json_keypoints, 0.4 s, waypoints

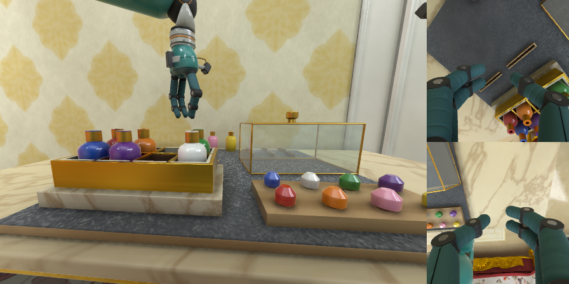R 454 -377 1019, -2 -1 -100, 0 -100 1, 21, tips 0 -19 145, 12 19 146, -12 19 147. L 553 112 944, 9 0 -100, -71 -70 -7, 34, tips 0 26 145, 12 -25 146, -12 -25 147. Base. Head 5 8. Camera 181 8 918, 99 9 -14, 9 -100 0
{"right": {"points": [456.2, -375.5, 1138.7, 454.4, -356.6, 1018.4, 454.3, -397.8, 1019.0], "thumb": [0.0, -19.4, 145.0], "index": [11.5, 19.0, 146.4], "middle": [-11.5, 18.9, 146.9]}, "left": {"points": [542.2, 112.0, 1063.7, 533.7, 93.2, 942.5, 572.4, 131.0, 946.0], "thumb": [0.0, 26.0, 145.3], "index": [11.5, -25.4, 146.2], "middle": [-11.5, -25.3, 146.8]}, "base": [0.0, 0.0, 0.000], "head": [0.087, 0.140]}

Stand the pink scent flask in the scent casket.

{"right": {"points": [456.3, -375.8, 1138.4, 454.4, -356.7, 1018.2, 454.4, -398.0, 1018.7], "thumb": [0.0, -19.5, 144.9], "index": [11.5, 19.1, 146.4], "middle": [-11.5, 19.0, 146.8]}, "left": {"points": [683.8, 59.2, 1043.1, 679.7, 33.2, 922.9, 725.9, 61.5, 927.5], "thumb": [0.0, 26.1, 145.2], "index": [11.5, -25.9, 146.1], "middle": [-11.5, -25.4, 146.7]}, "base": [0.0, -0.1, 0.000], "head": [0.086, 0.139]}
